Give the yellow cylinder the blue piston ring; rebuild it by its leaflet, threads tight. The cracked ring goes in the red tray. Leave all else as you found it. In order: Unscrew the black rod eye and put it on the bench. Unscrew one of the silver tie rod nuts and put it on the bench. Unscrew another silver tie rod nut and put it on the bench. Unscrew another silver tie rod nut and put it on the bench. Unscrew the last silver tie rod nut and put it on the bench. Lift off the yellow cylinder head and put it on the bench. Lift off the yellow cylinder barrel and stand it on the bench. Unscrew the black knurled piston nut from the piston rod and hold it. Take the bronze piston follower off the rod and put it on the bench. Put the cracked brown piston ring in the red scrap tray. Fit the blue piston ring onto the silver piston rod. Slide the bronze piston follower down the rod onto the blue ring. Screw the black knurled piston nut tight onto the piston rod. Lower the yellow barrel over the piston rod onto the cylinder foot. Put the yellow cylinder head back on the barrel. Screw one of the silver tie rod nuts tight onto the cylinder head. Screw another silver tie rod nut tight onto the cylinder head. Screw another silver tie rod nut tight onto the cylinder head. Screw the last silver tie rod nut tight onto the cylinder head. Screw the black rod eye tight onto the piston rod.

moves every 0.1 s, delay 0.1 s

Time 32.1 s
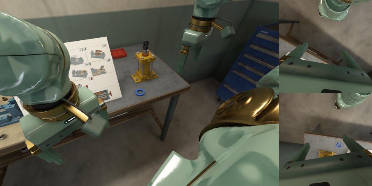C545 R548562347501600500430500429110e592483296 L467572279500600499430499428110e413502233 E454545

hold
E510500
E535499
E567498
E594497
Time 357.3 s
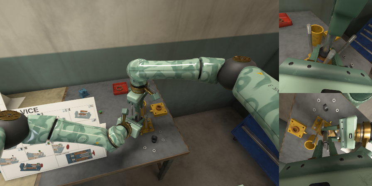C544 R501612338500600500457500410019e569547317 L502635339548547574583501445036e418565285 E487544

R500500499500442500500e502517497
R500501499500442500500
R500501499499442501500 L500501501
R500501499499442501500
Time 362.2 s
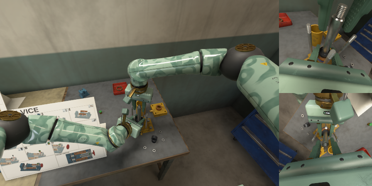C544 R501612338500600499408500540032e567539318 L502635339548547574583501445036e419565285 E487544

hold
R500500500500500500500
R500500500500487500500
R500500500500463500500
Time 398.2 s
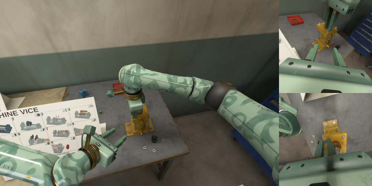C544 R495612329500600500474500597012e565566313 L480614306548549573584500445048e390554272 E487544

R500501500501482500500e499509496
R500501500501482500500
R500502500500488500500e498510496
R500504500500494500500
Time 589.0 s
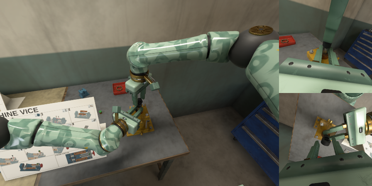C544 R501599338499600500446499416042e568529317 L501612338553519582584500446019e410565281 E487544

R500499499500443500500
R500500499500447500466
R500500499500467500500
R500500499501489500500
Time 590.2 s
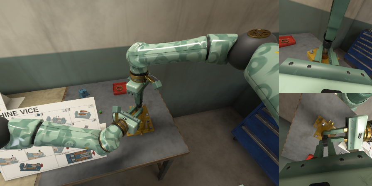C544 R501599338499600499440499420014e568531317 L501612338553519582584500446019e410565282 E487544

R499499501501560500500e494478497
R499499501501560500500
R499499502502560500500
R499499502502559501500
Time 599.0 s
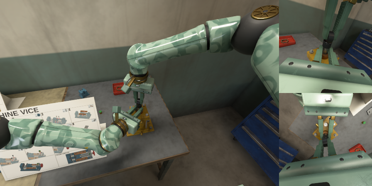C544 R501600338500600499409500540014e564520316 L501612338553519582584500446019e410565282 E487544

R499498503502559501500
R500498503503556501500
R500498503503536500500
R500498503502514500500
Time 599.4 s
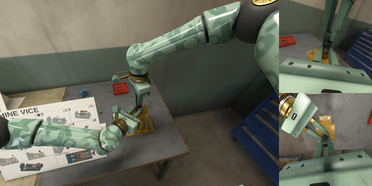C544 R501600338500600500466500594014e559512314 L501612338554519582584500445020e410565282 E487544

hold
hold
R500498503502502500528
hold
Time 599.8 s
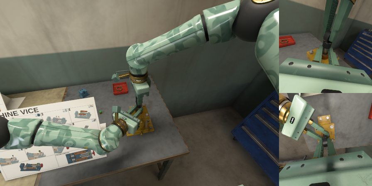C544 R501600338500600500470500595016e559511313 L501612338554519582584500445019e410565282 E487544

hold
hold
R500499499500488500500e500500500
R500500499500464500500
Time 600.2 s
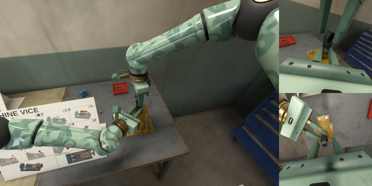C544 R501600339500600501469499595042e558511313 L501612338553519582584500446019e410565281 E487544

R500500499500447500500
R500500498500443500500
R501500498500442500500
R500500499500442499500
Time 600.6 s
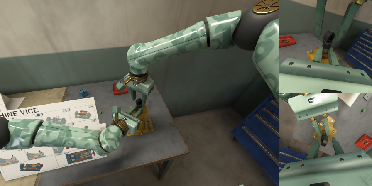C544 R501600338499600501406499534042e564519315 L501612338553519582584500446019e410565281 E487544

R500499499500443499500
R500499499499443500500
R500500498499442500500
R501500499500442500500
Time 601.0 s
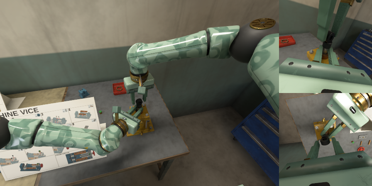C544 R501599338499600500409499458042e566525317 L501612338553519582584500446019e410565281 E487544

R500500499500442500500
R500500498500443500500
R500500498500442500500
R500500499500442500500
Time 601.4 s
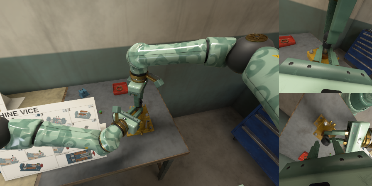C544 R501600338499600499477499403042e568533317 L501612338553519582584500446019e410565281 E487544

R500500499500456500466
R500499499501480500500
R500499499501495500500
hold
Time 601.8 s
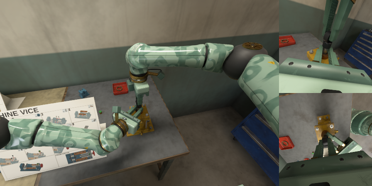C544 R501600338500600499529499404014e569538318 L501612338554519582584500445019e410565282 E487544

hold
hold
R500500501500513500500
R500500501500533500500
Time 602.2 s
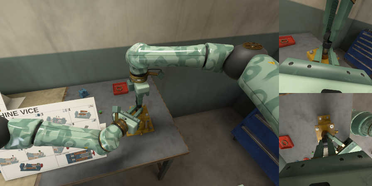C544 R501600338500600499527499404014e569539318 L501612338554519582584500445019e410565282 E487544

R500500501500545500500
R500499501501549499500
R500498501501551500500
R499499501500551500500e495483499
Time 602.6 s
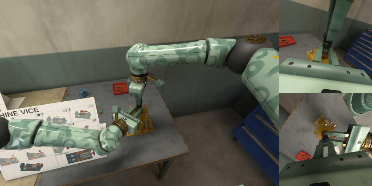C544 R501600338500600499464500407014e568534318 L501612338554519582584500446019e410565282 E487544

R499499501501540500500
R499498501501520501500
hold
hold
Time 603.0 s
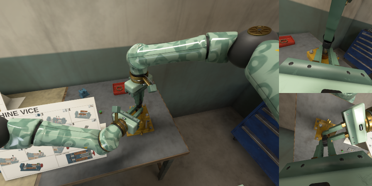C544 R501600338500600500428500430014e567529317 L501612338554519582583500445019e409565282 E487544

L500498500501499500517
hold
hold
R500497501 L500501499
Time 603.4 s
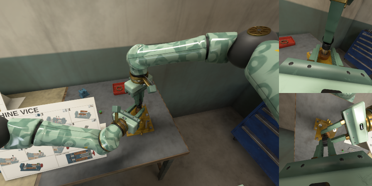C544 R501600338500600500427499432014e567529317 L501611339554518582584500445036e409565282 E487544

L499500498
L494498490
R499497501 L488496481
R499499501 L482495472498500501500e478494491
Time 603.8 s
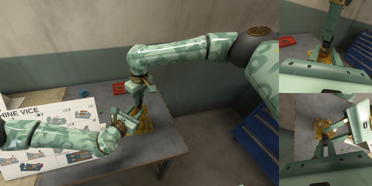C544 R501600338499600500427499432014e567529317 L499611335554518582584500446036e408565281 E487544

R499501501 L478495466496500503500e475489490
R500501501 L477500463492500505500e475486489
R500503501 L476506462488500508500
L477510463486500508500
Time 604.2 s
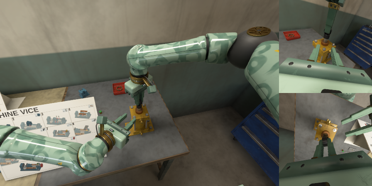C544 R501601338499600500427499432014e567530318 L490610320552529580584500446036e398561277 E487544

R499503501500501500528 L480511467487500508500
L484508475490500506500
R500500501 L488504482493500504500
R501486499 L494501490496500503500
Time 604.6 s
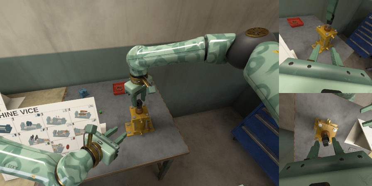C544 R501602338500600499427499432042e567530317 L481613307548547574584499446036e390556272 E487544

R501474498501499501500
R503471497500496500500 L500500499500500500500
R507474495500492500500 L500500500
R516481489500489500500
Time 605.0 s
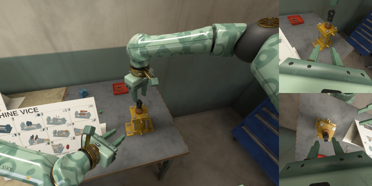C544 R502591338499600500430500429042e569525316 L480614306547549573584499446036e389554272 E487544

R526488482500487499500
R535494477500484499500
R541498474500481500500
R544500472500480500500
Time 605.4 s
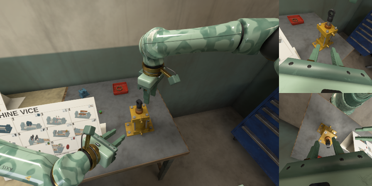C544 R516587328499600501451500413042e586523312 L480614306547549573584499446036e389554271 E487544

R545500471499480499500
R544500472499480499500
R540500475499482499500
R531500480500486499500
